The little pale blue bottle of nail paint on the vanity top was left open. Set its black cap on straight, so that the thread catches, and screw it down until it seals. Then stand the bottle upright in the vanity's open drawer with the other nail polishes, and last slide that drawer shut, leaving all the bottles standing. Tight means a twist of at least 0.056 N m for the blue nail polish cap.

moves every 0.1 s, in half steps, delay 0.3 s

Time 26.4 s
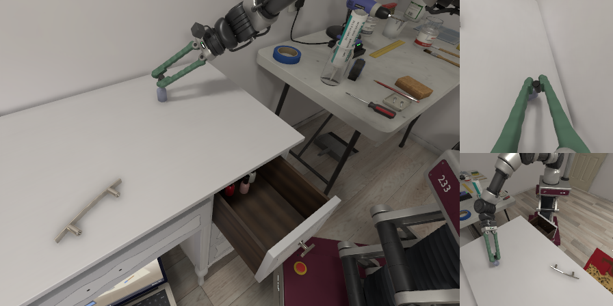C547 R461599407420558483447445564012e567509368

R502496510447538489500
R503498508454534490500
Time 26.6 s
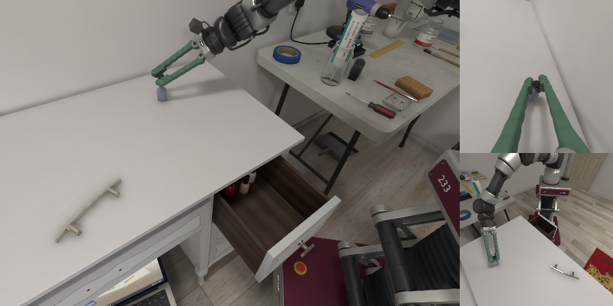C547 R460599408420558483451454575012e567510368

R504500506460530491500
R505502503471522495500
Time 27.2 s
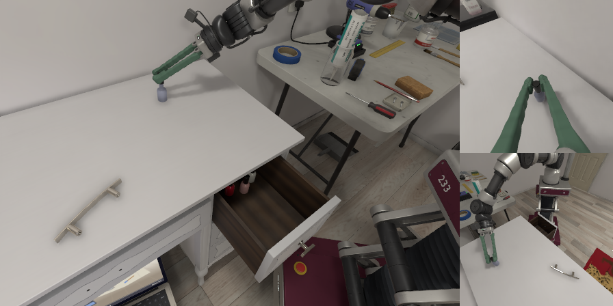C547 R459600410420558483478498598012e567513369

hold
hold
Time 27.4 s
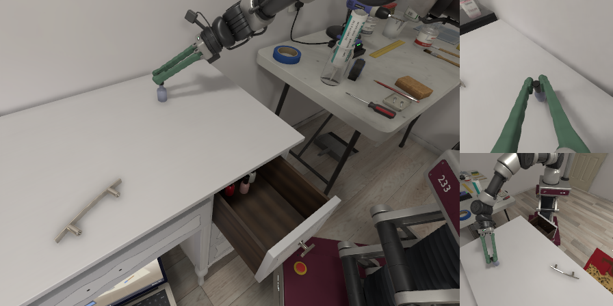C547 R459600410420557483479500598012e567514369

R505502498
R507508499
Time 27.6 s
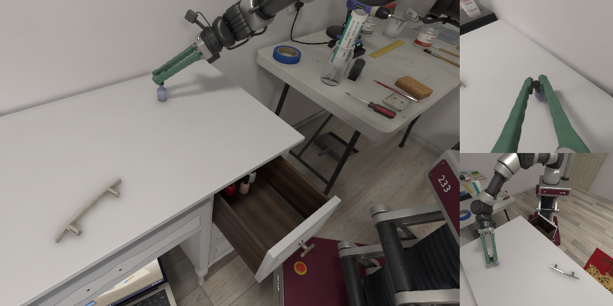C547 R459600410420557483479500598012e567514369

R507510499
R505506498500502500500
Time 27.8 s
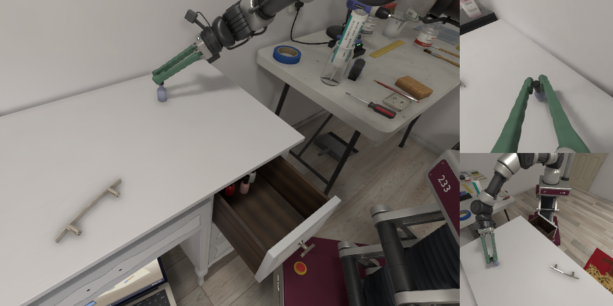C547 R459600410420557483479500598012e567514369

R505502498500506500500
R505500498500512500500
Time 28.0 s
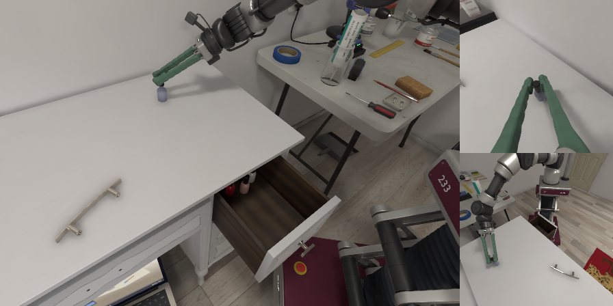C547 R459602410420557483479500598012e567515369

R503500499500520500500e480510478
R503502499500526500500
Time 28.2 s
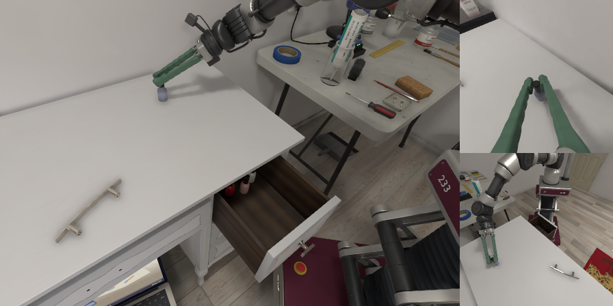C547 R459602411420558484480500598012e567515369

R504502500500532500500
R504502500498536499500
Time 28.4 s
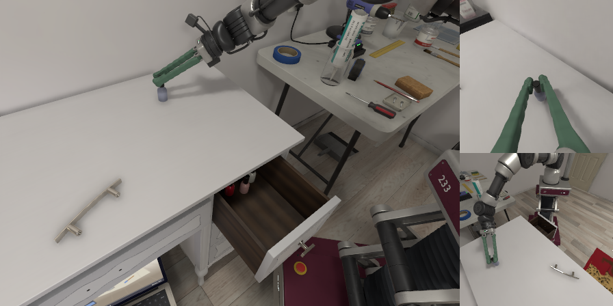C547 R459602411419557488486500599012e567513369

R505502498498536499500
R504504496498534499500
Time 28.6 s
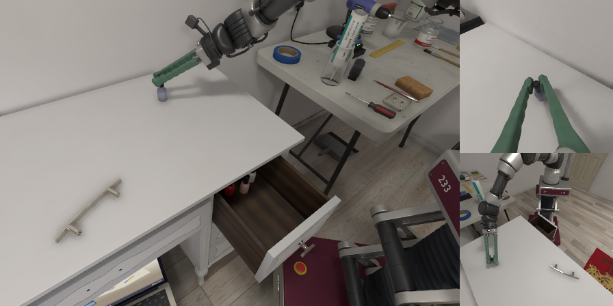C547 R459602411418557497496499600012e566509366

R505504498499534497500
R506506496499530497500
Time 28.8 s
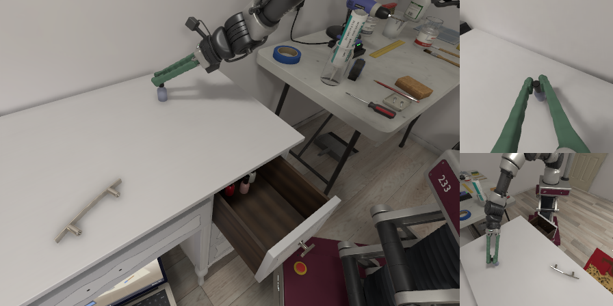C547 R459602412418557508510500600012e566505364

R504506496501524498500
R504506496498516499500
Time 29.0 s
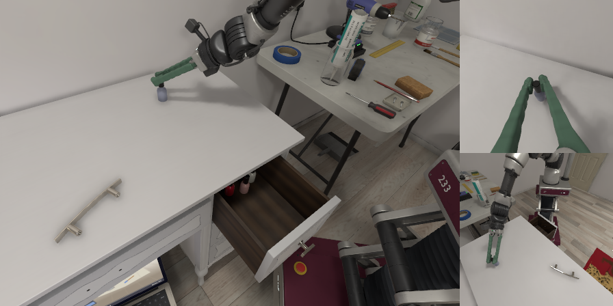C547 R459602412420557518523500597012e564502361

R503506495498508499500
hold
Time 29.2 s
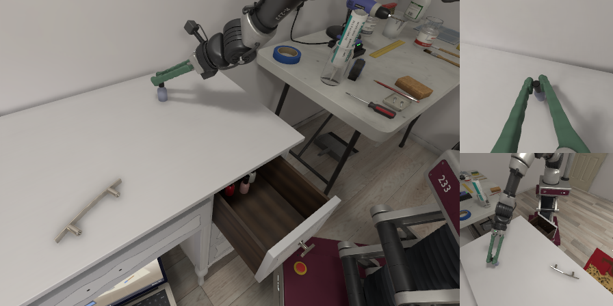C547 R459602413422557527533500594012e561501355

hold
R503484495
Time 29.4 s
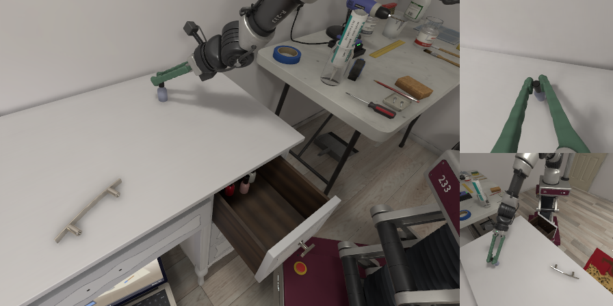C547 R459602413424557531538500593012e559501350

R507464490
R530460472500492500500
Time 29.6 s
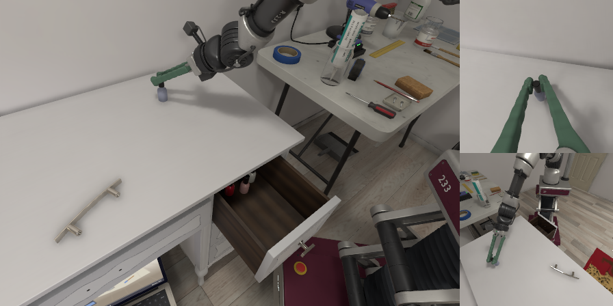C547 R459602413424557531538500592012e558501349

R557472450500486500500
R573486436500480500500
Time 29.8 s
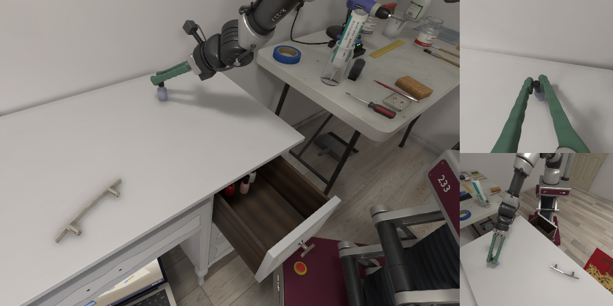C547 R459600412424557531538500592012e559500349

R580496426500478500500
R584500423500478500500
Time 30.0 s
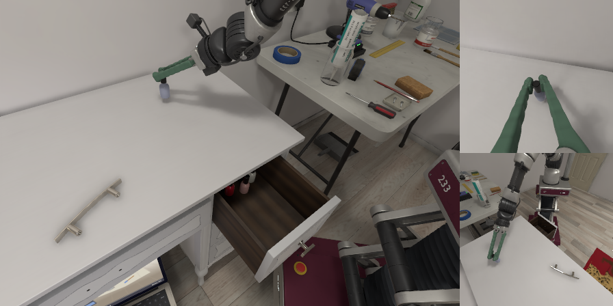C547 R463596409423557529535500594012e560494348

R586500423498478499500
R585500424498476499500
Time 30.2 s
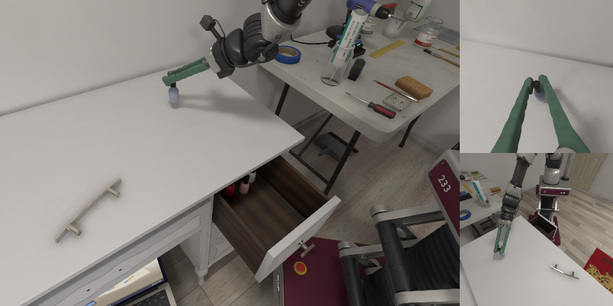C547 R471595402422557524529500596012e563488346

R585500424500476500500
R585500424500478500500
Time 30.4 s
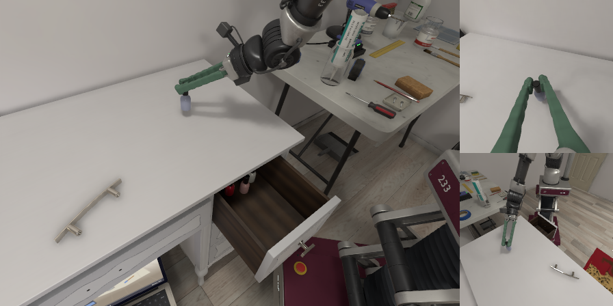C547 R480595394420557518522499598012e565483345

R587500425498478499500
R586500427498478499500
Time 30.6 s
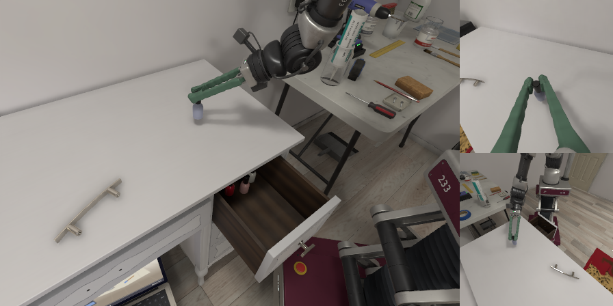C547 R489595386419557511514500599012e567479344

R583502430500478500500
R568514440499480502500
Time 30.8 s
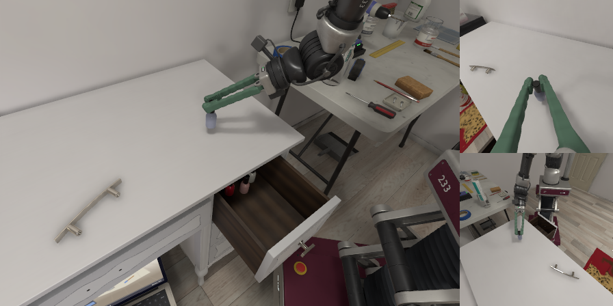C547 R498595377418558505506499600012e569476344

R548524457497486501500
R526530480498492499500
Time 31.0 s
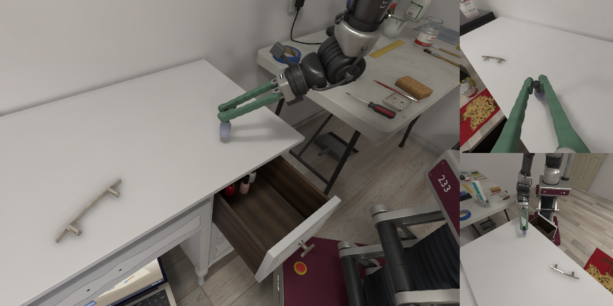C547 R507595370418558499499500600012e571474344

R511528492
R504516497
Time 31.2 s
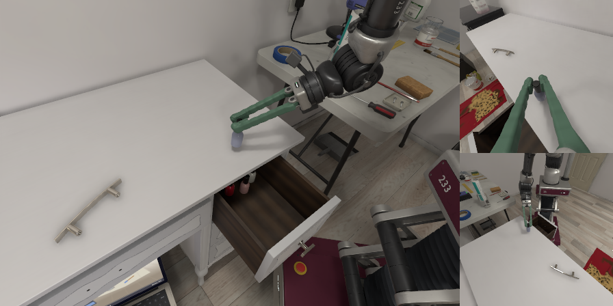C547 R514597364418557494493500600012e572474345

hold
hold
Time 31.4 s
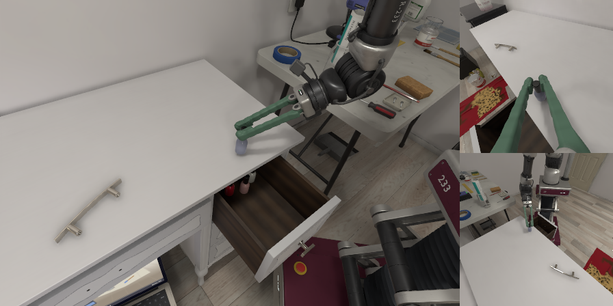C547 R516601362419558492490500600012e570477347

R504500500500500500526
hold
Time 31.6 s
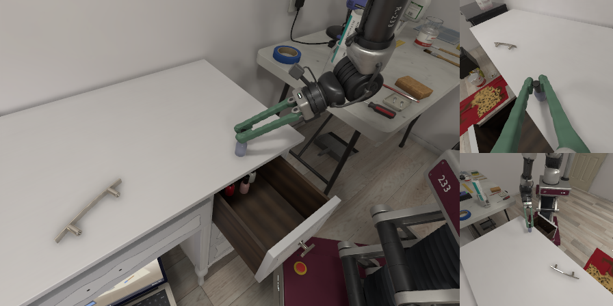C547 R516602362419558492490500600012e569479347

R502500501
hold
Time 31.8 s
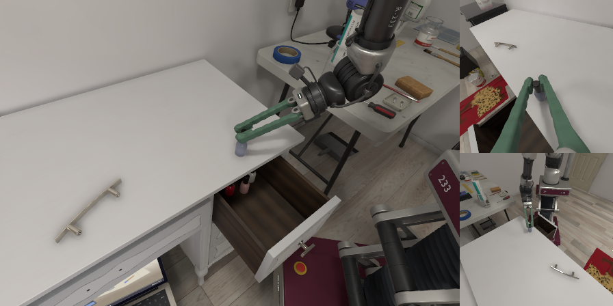C547 R516602362419558492490500600012e569479347

R503498499504498497500
R504492497519486480500
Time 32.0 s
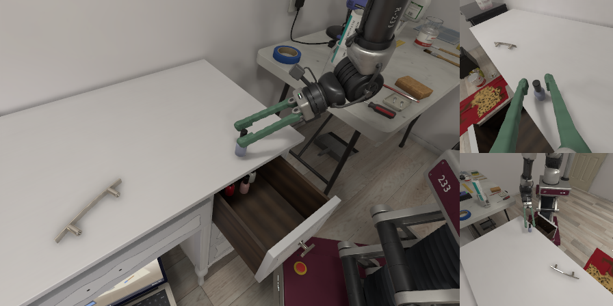C547 R516602362419558492490500600038e569479348

R505486498536470464500
R507482499554450464500
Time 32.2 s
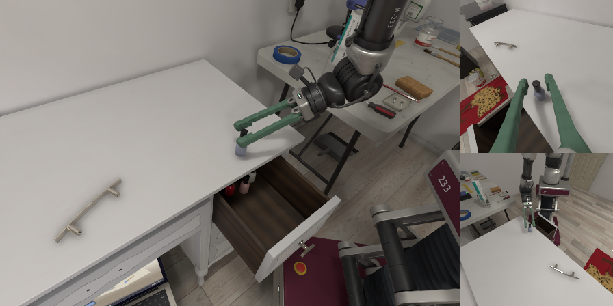C547 R516602362419558492490500600038e569479348

R507486504566432471500
R505492503567422478500
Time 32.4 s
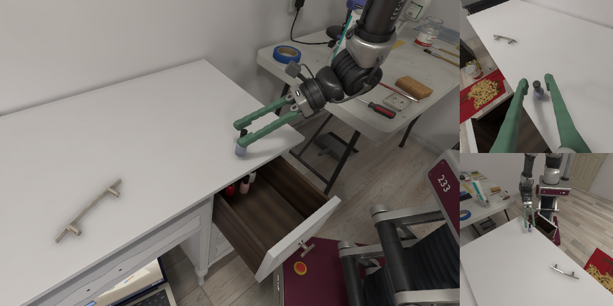C547 R516601362425566492482492598038e570476344

R504494500563416482500
R504496500559414485500
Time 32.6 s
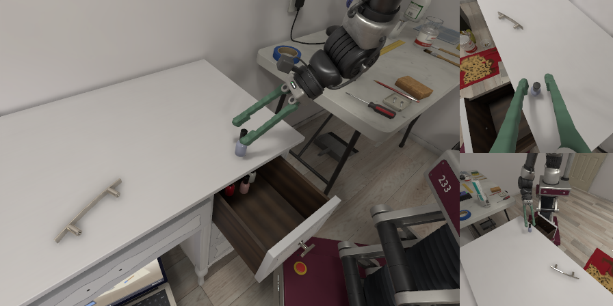C547 R517600362436576492460475588038e571469336

R504498500556410488500
R505498498551408488500
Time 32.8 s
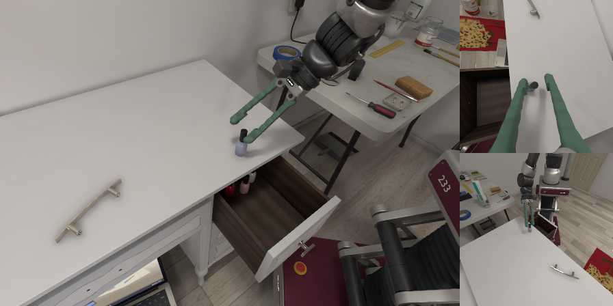C547 R517599362444583494434460564038e571466329

R505498498548408489500e473524469
R507498499546406489500
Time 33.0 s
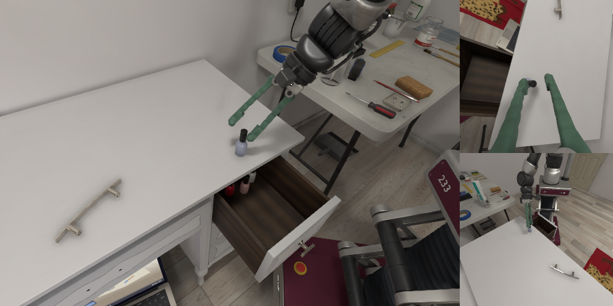C547 R517598362451587495416454529038e571466324

R505498498542404488500
R504496500539402489500
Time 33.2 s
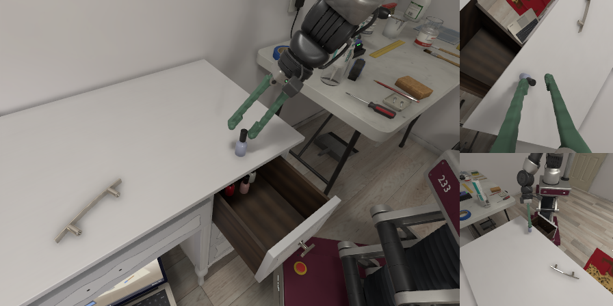C547 R517598362457590495411457490038e570466321

R504498500537400489500e473528482
R505498498532400489500
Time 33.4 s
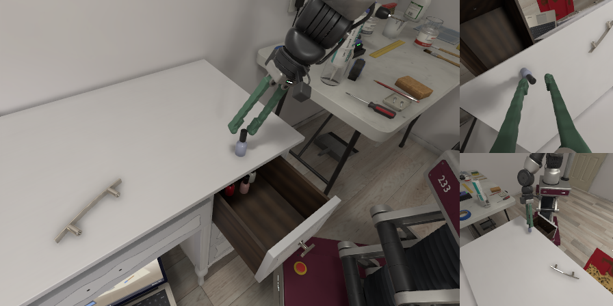C547 R517598362462593496419465452038e569466318

R505498498530400489500
R504498500528398489500
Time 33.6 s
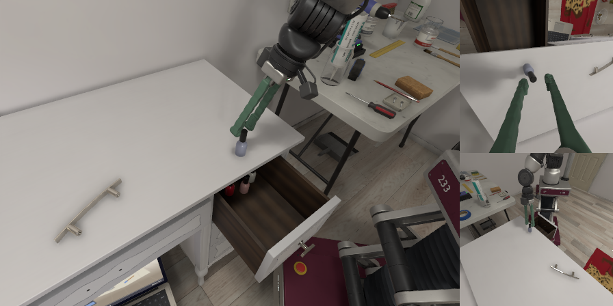C547 R517598362468595497442478421038e569466317

R504498500526398488500e472530493
R504498500522398488500
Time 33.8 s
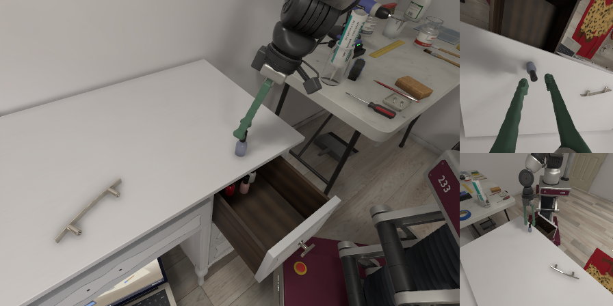C547 R518598362473596497475490404038e569466316

R504496500520398488500
R506496501517398488500e475530505
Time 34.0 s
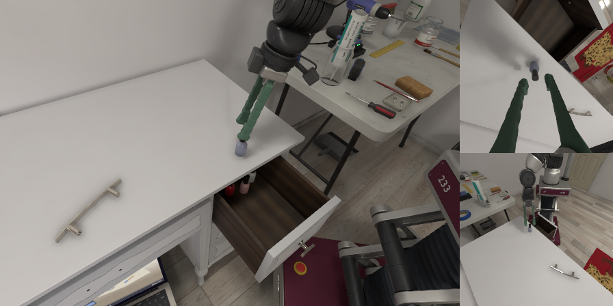C547 R518597362479598497513500401038e569466316

R505496498513396488500
R504498500511394488500e476532512
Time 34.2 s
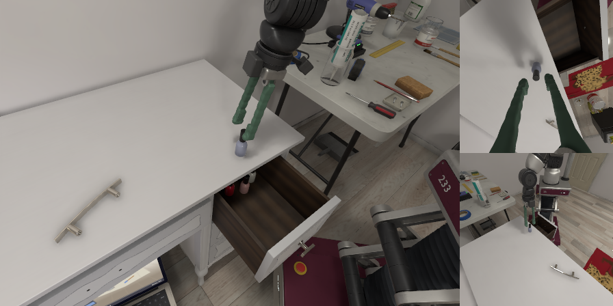C547 R518597362484599498550506414038e568467316

R504498502508398488500
R504498500505416491500
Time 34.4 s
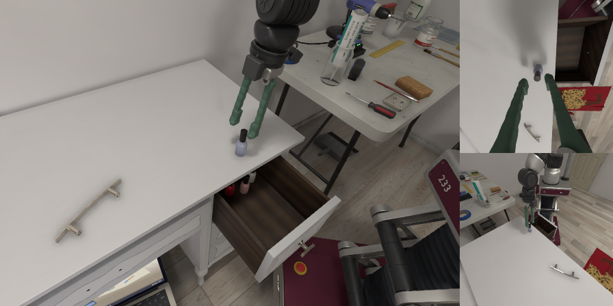C547 R518597362490599499579508440038e568467316

R504496500502438492500
R504496500502466496500e477530502
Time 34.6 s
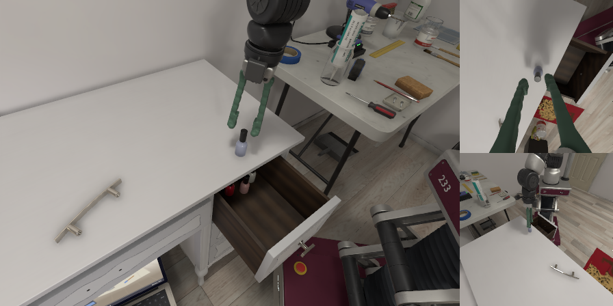C547 R518597362495600500597505475038e568467318

hold
hold
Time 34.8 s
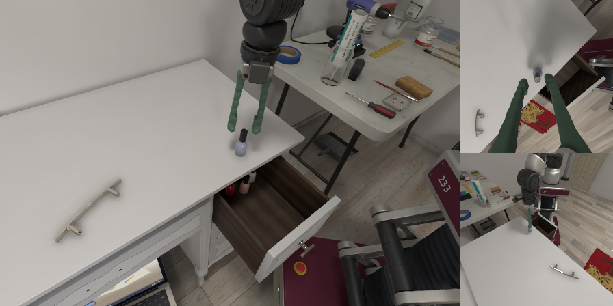C547 R519597362499600500600501505038e568468320

hold
hold
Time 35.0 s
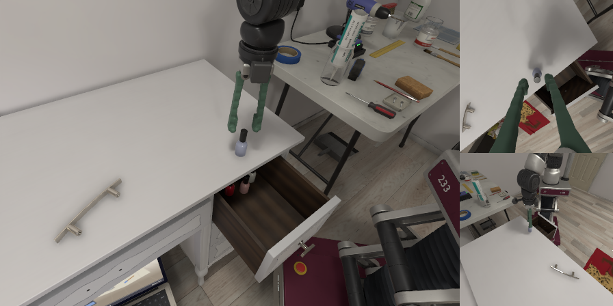C547 R519597362500600500599500515038e568468320

hold
R504518500500496500497
